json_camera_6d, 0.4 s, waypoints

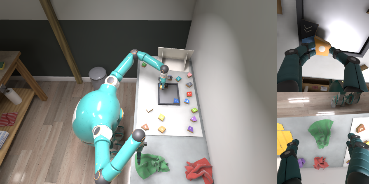R 6 373 1159, 2 60 80, 4 -80 60, 126, tips 0 -75 146, 12 74 147, -12 74 147. L 222 -50 1705, 2 60 80, 6 80 -60, 32, tips 0 25 145, 12 -26 146, -12 -24 146. Base. Camera 1412, -2 -60 -80
{"right": {"position": [0.006, 0.373, 1.159], "rotation": [-0.999, -0.020, 0.037, 0.038, -0.801, 0.597], "gripper": 0.126, "thumb": [0.000, -0.075, 0.146], "index": [0.012, 0.074, 0.147], "middle": [-0.012, 0.074, 0.147]}, "left": {"position": [0.222, -0.050, 1.705], "rotation": [0.998, -0.059, 0.018, 0.058, 0.798, -0.599], "gripper": 0.032, "thumb": [0.000, 0.025, 0.145], "index": [0.012, -0.026, 0.146], "middle": [-0.012, -0.024, 0.146]}, "base": [0.000, 0.000, 0.000]}

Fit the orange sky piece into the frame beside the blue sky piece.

{"right": {"position": [0.006, 0.373, 1.159], "rotation": [-0.999, -0.020, 0.038, 0.038, -0.801, 0.598], "gripper": 0.126, "thumb": [0.000, -0.075, 0.146], "index": [0.012, 0.074, 0.147], "middle": [-0.012, 0.074, 0.147]}, "left": {"position": [0.221, -0.039, 1.715], "rotation": [0.998, -0.065, 0.009, 0.061, 0.863, -0.502], "gripper": 0.018, "thumb": [0.000, 0.006, 0.138], "index": [0.012, -0.011, 0.142], "middle": [-0.012, -0.009, 0.142]}, "base": [0.000, 0.000, 0.000]}
